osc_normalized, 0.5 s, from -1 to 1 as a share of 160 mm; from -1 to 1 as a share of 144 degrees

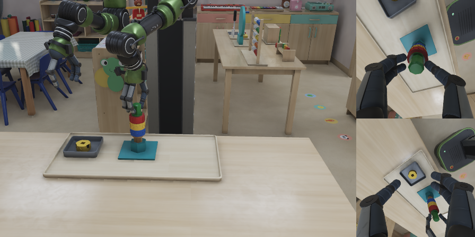R 494 -341 253, 0 0 -100, -87 49 1, 63, tips 0 -41 146, 12 39 147, -12 39 146. L 551 -85 181, 7 -3 -100, -86 50 -8, 38, tips 0 28 145, 12 -27 146, -12 -27 147. Base. Camera 1701 101 671, -91 -3 -42, -4 100 1

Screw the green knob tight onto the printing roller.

[0.000, 0.000, 0.000, 0.000, 0.000, 0.000, 0.00, 0.000, 0.000, 0.000, 0.000, 0.000, 0.000, 0.000, 0.000, 0.000, 0.000, -0.006, 0.002, -0.003, -0.002, 0.446, 0.39, 0.000, 0.000, 0.000, 0.000, 0.000, 0.000, 0.000, 0.000, 0.000, 0.000, 0.000, 0.000]
